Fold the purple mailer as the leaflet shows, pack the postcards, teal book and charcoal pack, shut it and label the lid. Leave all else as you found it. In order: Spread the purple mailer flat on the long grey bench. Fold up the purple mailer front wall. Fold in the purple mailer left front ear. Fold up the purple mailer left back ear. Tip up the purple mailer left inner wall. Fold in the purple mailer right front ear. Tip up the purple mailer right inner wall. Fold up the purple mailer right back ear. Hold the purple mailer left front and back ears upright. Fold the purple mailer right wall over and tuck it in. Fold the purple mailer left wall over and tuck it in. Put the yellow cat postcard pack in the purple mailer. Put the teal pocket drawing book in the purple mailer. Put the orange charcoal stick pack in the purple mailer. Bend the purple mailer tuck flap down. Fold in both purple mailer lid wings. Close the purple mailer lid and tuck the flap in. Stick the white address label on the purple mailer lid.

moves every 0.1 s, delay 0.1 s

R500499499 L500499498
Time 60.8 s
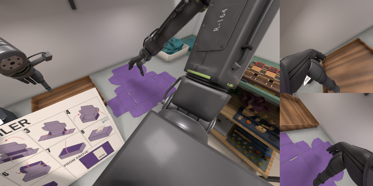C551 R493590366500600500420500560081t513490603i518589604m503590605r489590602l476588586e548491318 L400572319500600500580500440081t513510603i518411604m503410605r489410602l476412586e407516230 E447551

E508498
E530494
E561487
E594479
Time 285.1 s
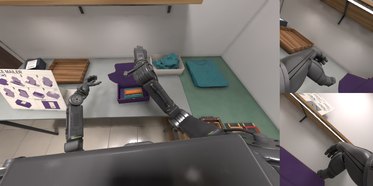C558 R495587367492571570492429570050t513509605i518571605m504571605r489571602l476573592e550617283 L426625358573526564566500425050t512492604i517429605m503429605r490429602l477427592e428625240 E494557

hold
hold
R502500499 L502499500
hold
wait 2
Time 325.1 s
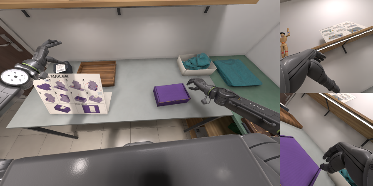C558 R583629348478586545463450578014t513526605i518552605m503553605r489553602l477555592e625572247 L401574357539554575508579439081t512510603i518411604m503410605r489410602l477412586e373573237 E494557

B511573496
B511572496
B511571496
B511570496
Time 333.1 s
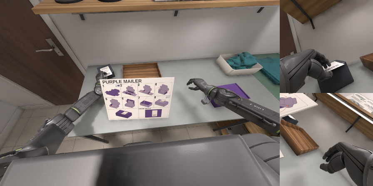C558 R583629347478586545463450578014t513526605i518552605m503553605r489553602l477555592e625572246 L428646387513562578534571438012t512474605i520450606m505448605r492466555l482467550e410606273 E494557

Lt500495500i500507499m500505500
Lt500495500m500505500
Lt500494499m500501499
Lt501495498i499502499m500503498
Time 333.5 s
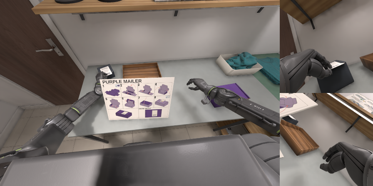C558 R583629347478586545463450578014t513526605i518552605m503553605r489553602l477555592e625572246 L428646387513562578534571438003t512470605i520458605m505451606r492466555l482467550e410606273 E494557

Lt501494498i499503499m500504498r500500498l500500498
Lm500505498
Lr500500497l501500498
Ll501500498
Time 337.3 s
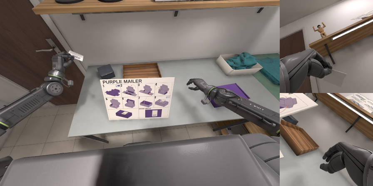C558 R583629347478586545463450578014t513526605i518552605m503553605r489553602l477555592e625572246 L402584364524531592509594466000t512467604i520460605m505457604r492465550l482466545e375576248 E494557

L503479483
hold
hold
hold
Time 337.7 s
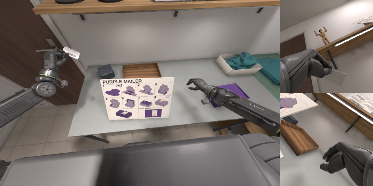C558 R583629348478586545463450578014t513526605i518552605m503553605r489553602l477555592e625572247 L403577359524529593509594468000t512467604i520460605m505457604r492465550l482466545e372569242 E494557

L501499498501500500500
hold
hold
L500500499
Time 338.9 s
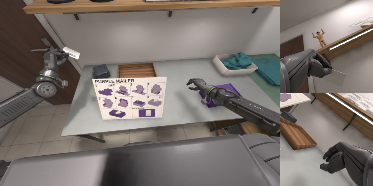C558 R583629347478586545463450578014t513526605i518552605m503553605r489553602l477555592e623572247 L403577358524528593509595469000t512467604i520460605m505457605r492465550l482466545e370569243 E494557

B494454503
L502498499 B493450503
B492446504
B492442504
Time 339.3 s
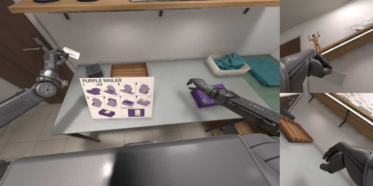C558 R583629347478587545463450578014t513526605i518552605m503553605r489553602l477555592e623572246 L403577358524529593509595469000t512467604i520460605m505457605r492465550l482466545e370569242 E494557

B492439504
B492436504
B491433504
B491431504
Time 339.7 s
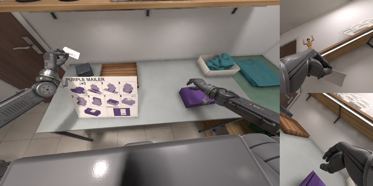C558 R583629347478586545463450578014t513526605i518552605m503553605r489553602l477555592e622572247 L403577359524528593509595469000t512467604i520460605m505457605r492465550l482466545e369569243 E494557

B490430505
B490429505
B490428505
B491428505
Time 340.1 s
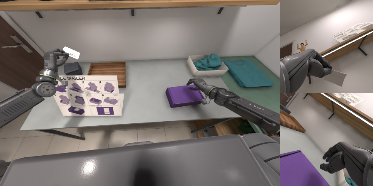C558 R583629347478586545463450578014t513526605i518552605m503553605r489553602l477555592e621572247 L403577358524528593509595469000t512467604i520460605m505457605r492465550l482466545e368569243 E494557

B491428505
B491429504
B490430504
B491432504
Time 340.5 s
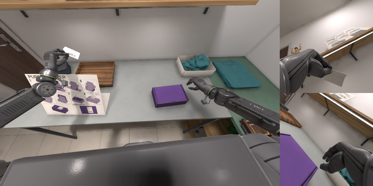C558 R583629347478586545463450578014t513526605i518552605m503553605r489553602l477555592e621572247 L403577359524529593509595469000t512467604i520460605m505457605r492465550l482466545e368569243 E494557

B491434505
B492437504
B492440504
B492444504
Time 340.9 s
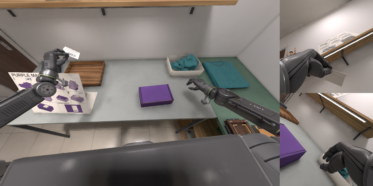C558 R583629348478586545463450578014t513526605i518552605m503553605r489553602l477555592e621572247 L403577359524529593509595469000t512467604i520460605m505457605r492465550l482466545e368569243 E494557

B493448504
B494452503
B494456503
B494461503
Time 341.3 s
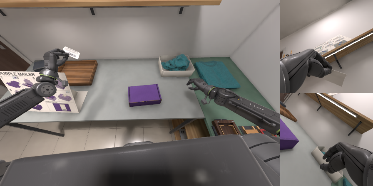C558 R583629348478586545463450578014t513526605i518552605m503553605r489553602l477555592e622572247 L403577359524529593509595469000t512467604i520460605m505457605r492465550l482466545e369569243 E494557

B495466502
B496472501
B497477501
B498483501
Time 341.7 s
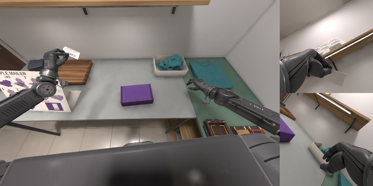C558 R583629347478586545463450578014t513526605i518552605m503553605r489553602l477555592e623572247 L403577359524529593509595469000t512467604i520460605m505457605r492465550l482466545e370569243 E494557

B499489501
B499495501
hold
hold
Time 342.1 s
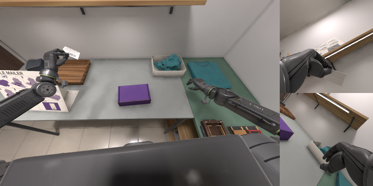C558 R583629347478586545463450578014t513526605i518552605m503553605r489553602l477555592e624572247 L403577358524529593509595469000t512467604i520460605m505457605r492465550l482466545e371569242 E494557

hold
hold
hold
R480500504500494500500 L519509494499500496500
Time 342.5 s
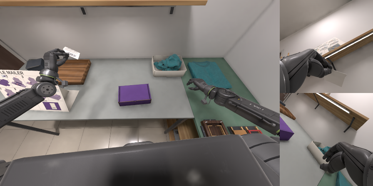C558 R583629347478587545463450578014t513526605i518552605m503553605r489553602l477555592e625572247 L403577359524529593509595469000t512467604i520460605m505457605r492465550l482466545e372569242 E494557

R459500508500488500500 L537520489497500492500
R443500512500484500500 L552529486496500489500
R438500514500482500500 L558532485495499488500
R436500514500481500500 L561533484495499488500
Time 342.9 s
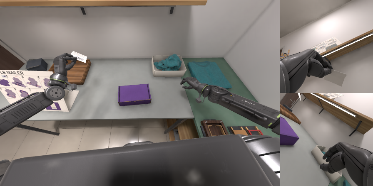C558 R571630350473586542454450573014t513526605i518552605m503553605r489553602l477555592e624573253 L414583356526529592516593466000t512467604i520460605m505457605r492465550l482466545e373573243 E494557

R435500514500481500500 L561533483495500488500
R435500514500481499500 L561532483495500488500
R434500514500481499500 L561533483495500487500
R434499515501480499500 L561533483495500487500e529543513
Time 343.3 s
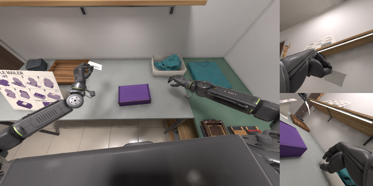C558 R550630354465586536441450563014t513526605i518552605m503553605r489553602l477555592e620573268 L433593351529530591529588462000t512467604i520460605m505457605r492465550l482466545e378585246 E494557

R434500515501480500500 L561533483495500487500
R434500515500480500500 L561532483495500488500
R437500513500482500500 L561532483495500488500
R454499509500487499500 L561532484495500488500
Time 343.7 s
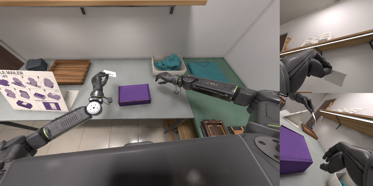C558 R529631359458586528429450549014t513526605i518552605m503553605r489553602l477555592e612575285 L453604346533531589541581457000t512467604i520460605m505457605r492465550l482466545e388599250 E494557

R473499504 L561533483495500487500
L562532483495500487500
L562532483495500487500
R500499499 L562532483495500488500e554530502
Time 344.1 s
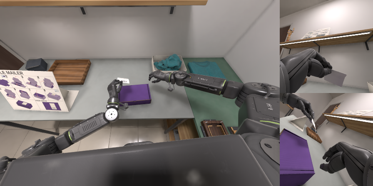C558 R520631361457587524424450542014t513526605i518552605m503553605r489553602l477555592e605575293 L472615341537531588552572453000t512467604i520460605m505457605r492465550l482466545e403612251 E494557

L558531484495500488500e551525502
L542522488e538516501
L524513492498500495500e522508500
hold
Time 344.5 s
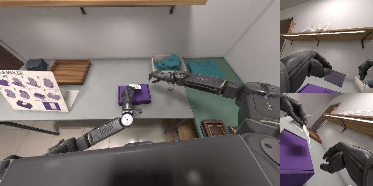C558 R520631361456587524424450542014t513526605i518552605m503553605r489553602l477555592e604575293 L489623337540530587560563451000t512467604i520460605m505457605r492465550l482466545e419621251 E494557

hold
hold
hold
L498508507500499498500
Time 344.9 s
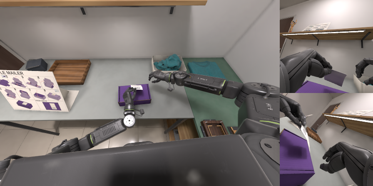C558 R520631361456587524424450542014t513526605i518552605m503553605r489553602l477555592e604575293 L490624337540530587560562450000t512467604i520460605m505457605r492465550l482466545e421622251 E494557

R497500499 L498516514500499497500
R484505499 L498522513
R468510499 L499522506500499498500
R455515498 L499521498
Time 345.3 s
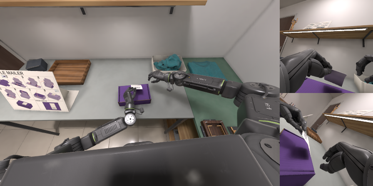C558 R518632361456587524424450542014t513526605i518552605m503553605r489553602l477555592e604575294 L490629340540529587562561451000t512467604i520460605m505457605r492465550l482466545e423622252 E494557

R450516498 L499519492
R449519498 L500518490
R452520499 L500518489
R465516499 L501518489
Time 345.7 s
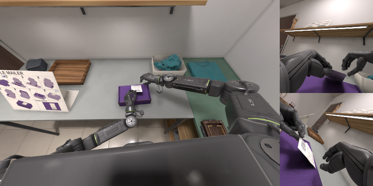C558 R503637361456587524424450542014t513526605i518552605m503553605r489553602l477555592e595580300 L490635338540529587563561451000t512467604i520460605m505457605r492465550l482466545e425623251 E494557

L500518490
R492503499 L500513493
hold
hold
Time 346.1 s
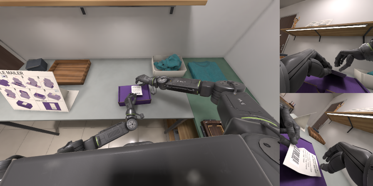C558 R496641361456587524424450542014t513526605i518552605m503553605r489553602l477555592e588583303 L490641336540529587563560451000t512467604i520460605m505457605r492465550l482466545e426623249 E494557

hold
L500500499
hold
hold
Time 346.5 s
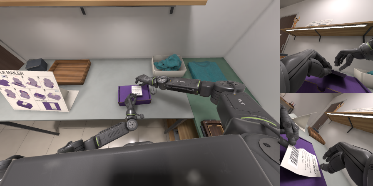C558 R496641361456587524424450542014t513526605i518552605m503553605r489553602l477555592e588583303 L490641336540529587563560451000t512467604i520460605m505457605r492465550l482466545e426623249 E494557

hold
R488505500
R478510500
R477512500
R485511500
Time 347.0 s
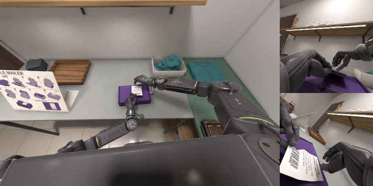C558 R492643361456587524424450542014t513526605i518552605m503553605r489553602l477555592e586585304 L490641336540529587563560451000t512467604i520460605m505457605r492465550l482466545e426623249 E494557

R494509499
R499508499
R500506498t500499500
hold
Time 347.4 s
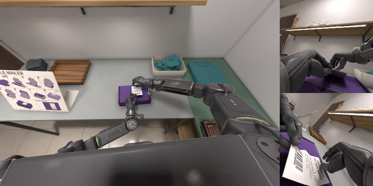C558 R490645361456587524424450542011t513529604i518552605m503553605r489553602l477555592e582588304 L490641336540529587563560451000t512467605i520460605m505457604r492465550l482466545e426624249 E494557

Rt499495501
Rt499494501
Rt499493501
Rt499492502
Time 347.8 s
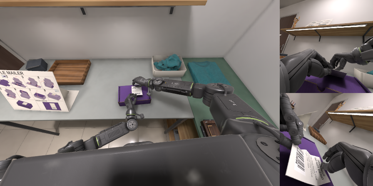C558 R490646361456587524424450542009t513531603i518552605m503553605r489553602l477555592e582588304 L490641336540529587563560451000t512467605i520460605m505457604r492465550l482466545e426624250 E494557

Rt499491502 Lt502496499i499502499
Rt499490502 Lt501499500i500501500m500501500
Rt499489502 Lt500501500i500499500m500499500
Rt499488502 Lt500501500i500498501m500498500
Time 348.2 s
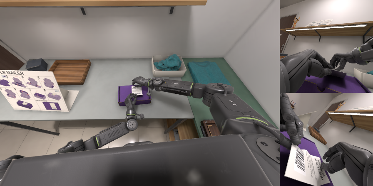C558 R490646361456587524424450542010t513530603i518552605m503553605r489553602l477555592e582588304 L490641336540529587563560451000t511467605i520461605m505457605r492465550l482466545e426624250 E494557

Lt500502500i501497501m500497500
Rt498487503 Lt501502500i501496501m500497500
Lt501506500i500494500m500494500r500500501l500500501
Rt498486503 Lt502512499i501485500m500490500r500501502
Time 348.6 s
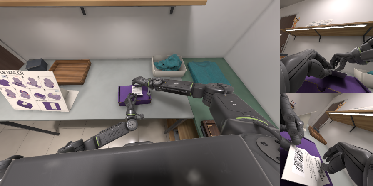C558 R490646361456587524424450542011t513529603i518552605m503553605r489553602l477555592e582588304 L490641336540529587563560451000t511469605i520459605m505454605r492465550l482466545e426624250 E494557

Lt502513499i500487501m500492501r500502503l500500502
Rt499485502 Lt503512499i500489500r500502503l500500502
Rt498485502
Rt498484502 Lt504504500r500499502l501501503
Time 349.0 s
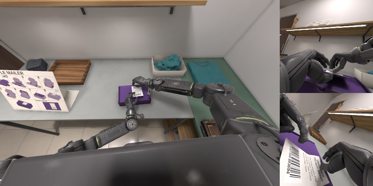C558 R490646361456587524424450542011t513529604i518552605m503553605r489553602l477555592e582588304 L490641336539529587563561451023t511481603i520445606m505445605r492467553l482466547e426624250 E494557

hold
Rt498484502 Lt504501501r500499502
Rt497483502 Lt503500501
Lt503499501
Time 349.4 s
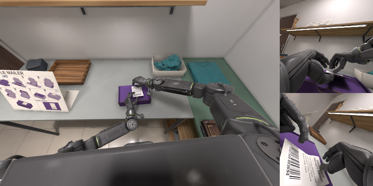C558 R490645361456587524424450542012t513528604i518552605m503553605r489553602l477555592e582588304 L490641336539529587563561451025t513482604i520444605m505445605r492466555l482467550e426624250 E494557

Lt502498501
Rt498482502 Lt499495500
hold
Lt498497500
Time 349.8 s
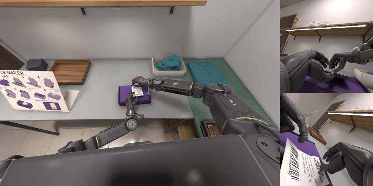C558 R490645362456587524424450542012t513528604i518552605m503553605r489553602l477555592e582588304 L490641336540529587563560451022t514479605i520444605m505445605r492466556l483467550e426624250 E494557

hold
Rt497481503
L500500500
R501504499500500500500t497480502
